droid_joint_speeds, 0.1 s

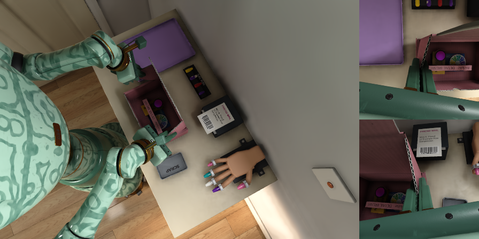R joints 7 16 -44 104 13 -62 40, 427 -36 159, 66 32 -68, 46 -89 2, 2. L joints -5 -1 -11 119 29 -114 48, 371 188 173, 35 4 -93, 3 -100 -3, 2. Torso joints 493. Base. Camera 430 -154 897, 4 21 -98, 98 -22 0

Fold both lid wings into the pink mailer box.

[-0.50, -0.34, 0.12, -0.12, -1.35, 0.51, 0.58, 1.00, -0.33, 0.06, -0.39, 0.05, -0.97, 0.78, 0.52, 1.00, 0.000, 0.000, 0.000, 0.00]
